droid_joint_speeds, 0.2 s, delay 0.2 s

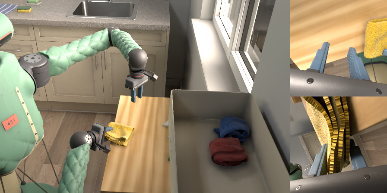R joints 60 27 -84 137 -150 48 128, 452 209 12, 19 88 -44, -10 -43 -90, 34. L joints 84 75 -71 134 98 -101 38, 534 361 132, -1 0 -100, -35 -94 0, 36. Torso joints 464. Camera 897 -751 933, -23 79 -56, 96 29 3

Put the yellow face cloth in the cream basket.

[0.01, 0.01, 0.01, 0.00, 0.02, 0.00, 0.00, 1.00, 0.00, 0.00, 0.00, 0.00, 0.00, 0.00, 0.00, 0.68, 0.002]
